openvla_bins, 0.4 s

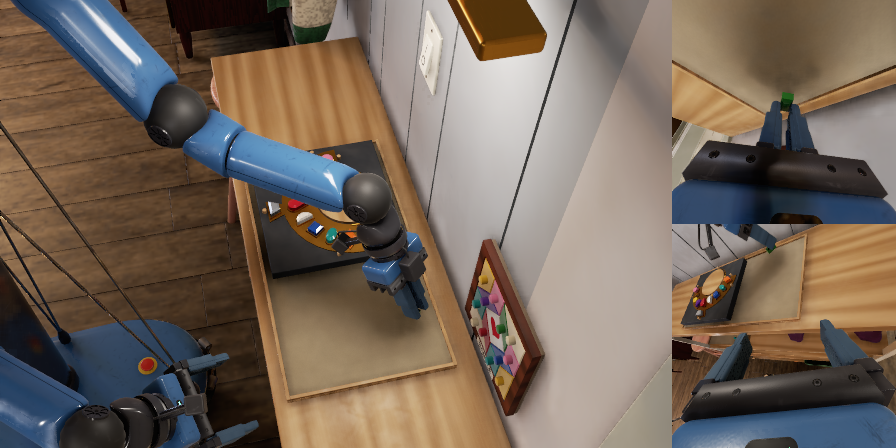R -149 243 1060, 64 -6 77, 44 85 -29, 94. L 128 133 1207, 37 77 52, 61 -63 48, 12. Base. Camera 1981, 0 -60 -80

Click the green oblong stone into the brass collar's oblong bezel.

128 128 128 128 128 128 255 98 73 149 128 132 133 0 128 128 128
